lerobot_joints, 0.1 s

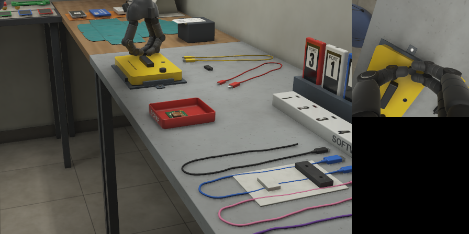R joints -42 125 41 113 -74 21 159, 667 -444 886, -1 1 -100, 94 -34 -1, 4, tips 0 -14 158, 15 11 160, -15 12 160. Torso joints 499. Base. Camera -637 -1195 1278, 83 41 -37, 44 -90 -1
{"j1.pos": -42.0, "j2.pos": 124.8, "j3.pos": 41.5, "j4.pos": 113.4, "j5.pos": -74.2, "j6.pos": 20.8, "j7.pos": 159.4, "grip.pos": 3, "thumb_x.pos": 0.0, "thumb_y.pos": -14.4, "thumb_z.pos": 157.8, "index_x.pos": 15.2, "index_y.pos": 11.5, "index_z.pos": 160.2, "middle_x.pos": -15.2, "middle_y.pos": 12.4, "middle_z.pos": 160.2, "t1.pos": 499.2, "forward.pos": 0.0, "left.pos": 0.0, "turn_left.pos": 0.0}

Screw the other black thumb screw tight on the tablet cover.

{"j1.pos": -41.0, "j2.pos": 125.6, "j3.pos": 40.1, "j4.pos": 113.4, "j5.pos": -73.4, "j6.pos": 21.2, "j7.pos": 152.0, "grip.pos": 0, "thumb_x.pos": 0.0, "thumb_y.pos": -12.5, "thumb_z.pos": 156.3, "index_x.pos": 15.2, "index_y.pos": 9.5, "index_z.pos": 158.7, "middle_x.pos": -15.2, "middle_y.pos": 9.9, "middle_z.pos": 158.7, "t1.pos": 499.6, "forward.pos": 0.0, "left.pos": -0.1, "turn_left.pos": 0.0}
